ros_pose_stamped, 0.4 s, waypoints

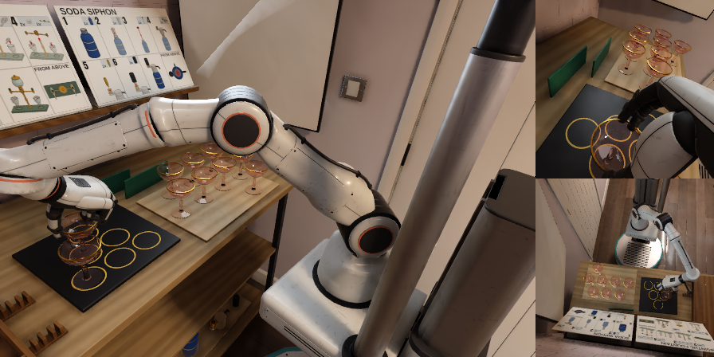R 653 355 126, 29 3 -96, 10 -100 -1, 79, tips 20 12 177, 34 114 178, 9 111 178, -15 61 79, -31 60 72. Base. Camera -103 612 699, 51 -70 -50, -77 -63 11
pose: {position: {x: 0.6530, y: 0.3555, z: 0.1256}, orientation: {x: -0.988, y: -0.048, z: -0.145, w: 0.010}}
gripper: {position: 0.0794}
thumb: {thumb_x: 0.0205, thumb_y: 0.0121, thumb_z: 0.1768}
index: {index_x: 0.0336, index_y: 0.1143, index_z: 0.1784}
middle: {middle_x: 0.0087, middle_y: 0.1113, middle_z: 0.1780}
ring: {ring_x: -0.0146, ring_y: 0.0608, ring_z: 0.0790}
little: {little_x: -0.0313, little_y: 0.0599, little_z: 0.0718}
base: {forward: 0.0000, left: 0.0000, turn_left: 0.000}

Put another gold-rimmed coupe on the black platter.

pose: {position: {x: 0.6525, y: 0.3559, z: 0.1221}, orientation: {x: -0.989, y: -0.048, z: -0.142, w: 0.011}}
gripper: {position: 0.0647}
thumb: {thumb_x: 0.0212, thumb_y: 0.0260, thumb_z: 0.1765}
index: {index_x: 0.0329, index_y: 0.1083, index_z: 0.1777}
middle: {middle_x: 0.0087, middle_y: 0.1051, middle_z: 0.1769}
ring: {ring_x: -0.0142, ring_y: 0.0606, ring_z: 0.0794}
little: {little_x: -0.0306, little_y: 0.0598, little_z: 0.0718}
